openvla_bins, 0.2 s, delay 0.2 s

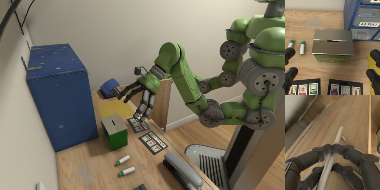R 162 -27 1255, -41 91 4, 91 41 -6, 0, tips 18 -7 146, 18 6 146, -18 7 146, -18 -6 145. L -45 46 590, -61 79 6, -50 -45 74, 120, tips 18 68 146, 18 -68 147, -18 -68 147, -18 68 147. Camera 1279, 2 -86 -51

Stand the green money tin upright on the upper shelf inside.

128 128 128 128 128 128 0 128 128 128 128 128 128 128 128 128 128 128 128 116 144 130 128 128 128 220 128 128 128 128 128 127 128 128 127 128 128 127
